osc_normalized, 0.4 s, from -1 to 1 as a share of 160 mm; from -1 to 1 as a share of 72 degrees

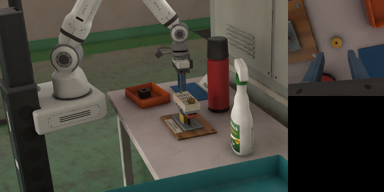R 442 -228 894, -1 0 -100, 33 95 -1, 41. Camera -471 -1783 1553, 40 84 -36, 89 -46 -8

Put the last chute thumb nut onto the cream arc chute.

[0.002, 0.006, -0.190, 0.004, -0.001, 0.096, 0.26]
